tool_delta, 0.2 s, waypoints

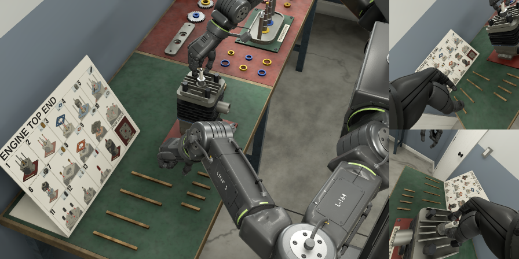R 24 889 1052, -2 100 0, -85 -2 -52, 8, tips 13 25 104, 13 54 105, 5 37 63, -9 34 55, -18 33 49. L -33 883 710, 0 100 0, 79 0 -61, 14, tips 13 -20 105, 13 -58 106, 5 -36 62, -8 -34 56, -18 -33 50. Base. Camera 1954, 0 73 68, 100 -1 0

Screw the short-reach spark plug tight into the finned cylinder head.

R499501500498500437499t500500500i501500500m500500500r500500500l500500500 L500500500500500500499t500500500i500500500m500501500r500500499l500500500 B500500500
